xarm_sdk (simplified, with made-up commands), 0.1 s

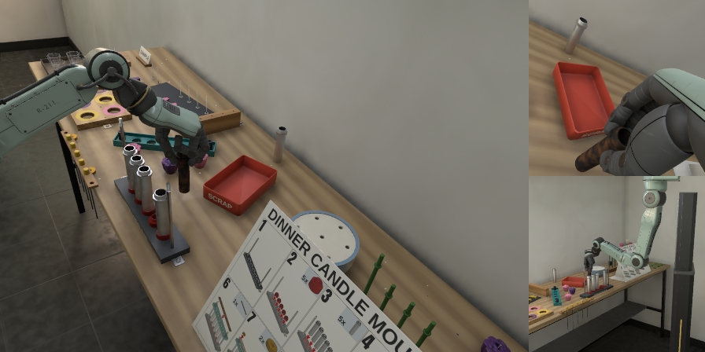R 581 -228 162, 3 -3 -100, 69 -72 4, 19, tips 20 37 148, 31 74 150, 8 75 149, -13 52 68. Base. Camera 36 -715 689, 71 35 -61, 51 -85 11
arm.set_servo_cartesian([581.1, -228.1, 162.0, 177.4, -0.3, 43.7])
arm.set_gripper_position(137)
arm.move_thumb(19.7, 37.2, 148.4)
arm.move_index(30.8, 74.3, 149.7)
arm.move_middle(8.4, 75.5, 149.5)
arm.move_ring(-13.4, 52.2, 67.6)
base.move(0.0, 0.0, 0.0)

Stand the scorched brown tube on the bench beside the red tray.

arm.set_servo_cartesian([582.9, -228.1, 161.1, 177.5, -0.2, 43.7])
arm.set_gripper_position(25)
arm.move_thumb(20.7, 48.2, 145.3)
arm.move_index(29.7, 68.4, 147.8)
arm.move_middle(7.3, 70.5, 147.5)
arm.move_ring(-13.4, 52.3, 67.7)
base.move(26.2, 0.0, 0.0)
